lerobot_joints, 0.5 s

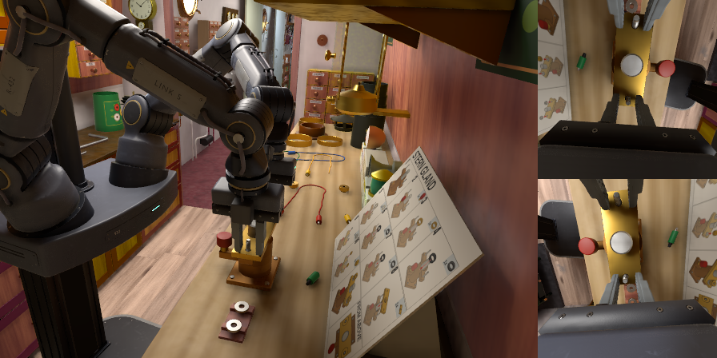R joints -17 41 -13 81 -5 61 -89, 536 -134 103, -2 13 -99, 99 15 0, 27. L joints -7 51 30 80 -39 65 -32, 516 -15 103, 2 -13 -99, -99 -15 -1, 27. Torso joints 541. Base. Camera 750 -629 453, -32 87 -38, 93 36 4
{"right_j1.pos": -17.0, "right_j2.pos": 41.0, "right_j3.pos": -12.6, "right_j4.pos": 81.4, "right_j5.pos": -4.9, "right_j6.pos": 61.0, "right_j7.pos": -88.8, "right_grip.pos": 25, "left_j1.pos": -7.5, "left_j2.pos": 51.1, "left_j3.pos": 30.5, "left_j4.pos": 79.6, "left_j5.pos": -39.4, "left_j6.pos": 65.3, "left_j7.pos": -32.0, "left_grip.pos": 25, "t1.pos": 541.1, "forward.pos": 0.0, "left.pos": 0.0, "turn_left.pos": 0.0}

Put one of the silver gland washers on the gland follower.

{"right_j1.pos": -21.7, "right_j2.pos": 37.7, "right_j3.pos": -18.1, "right_j4.pos": 82.2, "right_j5.pos": -3.0, "right_j6.pos": 61.5, "right_j7.pos": -66.9, "right_grip.pos": 38, "left_j1.pos": -2.7, "left_j2.pos": 43.4, "left_j3.pos": 27.2, "left_j4.pos": 83.7, "left_j5.pos": -35.5, "left_j6.pos": 61.8, "left_j7.pos": -20.8, "left_grip.pos": 39, "t1.pos": 542.8, "forward.pos": 0.3, "left.pos": 0.0, "turn_left.pos": 0.0}
